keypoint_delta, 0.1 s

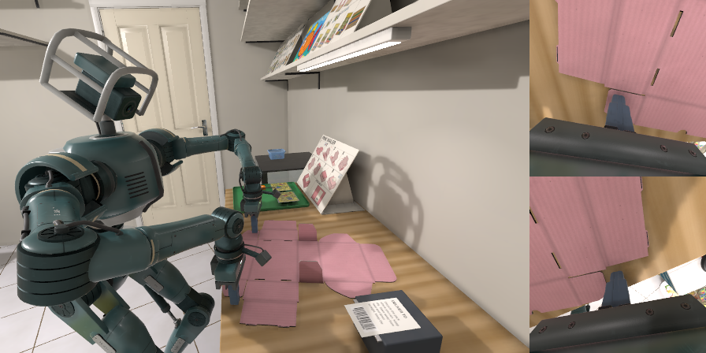R -96 480 532, 0 100 1, -12 1 -99, 0. L -59 480 877, -1 100 0, -11 0 -99, 0. Base. Camera 500, -1 30 95, 100 5 0

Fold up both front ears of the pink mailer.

R500510501500500505499500496 L500510500498500496499500505 B500500500
